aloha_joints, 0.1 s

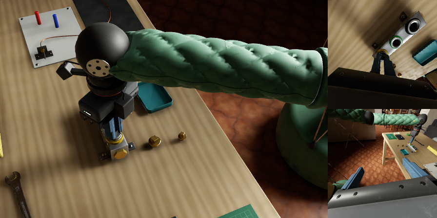R joints 25 35 -6 126 -82 81 -47, 627 -167 260, 10 92 -38, 97 0 26, 110. L joints 72 29 -62 54 -114 95 -31, 1032 344 67, 0 0 -100, -77 -64 0, 11. Torso joints 654. Camera 1066 825 693, -18 -62 -76, -97 25 2
[1.262, 0.509, -1.083, 0.934, -1.990, 1.659, -0.534, 0.10, 0.433, 0.602, -0.108, 2.201, -1.431, 1.415, -0.816, 1.00, 0.654]

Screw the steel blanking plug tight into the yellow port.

[1.273, 0.514, -1.114, 0.935, -1.966, 1.646, -0.983, 0.00, 0.434, 0.602, -0.109, 2.201, -1.431, 1.415, -0.816, 1.00, 0.654]
